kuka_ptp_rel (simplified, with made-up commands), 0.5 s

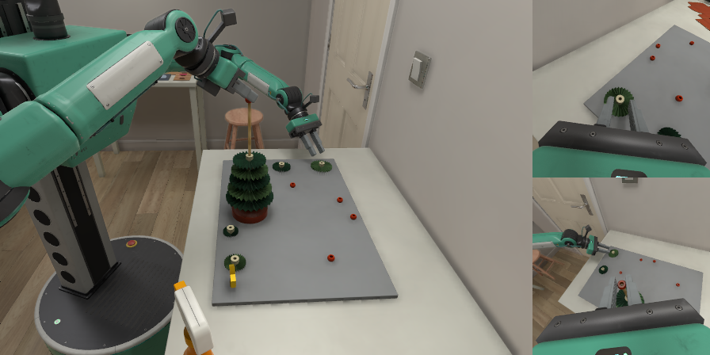R joints 97 37 -72 115 -98 62 28, 570 -1 342, 44 63 -64, 82 -58 0, 17. L joints 67 65 -78 100 -100 32 -1, 689 321 62, 62 -44 -64, -58 -82 1, 27. Torso joints 545. Base. Camera 829 -668 591, -25 80 -55, 95 32 2

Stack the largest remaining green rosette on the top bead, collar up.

R: PTP_REL {A1 -7.10, A2 1.50, A3 -3.20, A4 3.39, A5 -8.22, A6 -4.44, A7 1.10}
R: GRIP(12.3)
L: PTP_REL {A1 -1.10, A2 -4.11, A3 -0.37, A4 -3.85, A5 -2.77, A6 -1.09, A7 0.94}
L: GRIP(23.2)
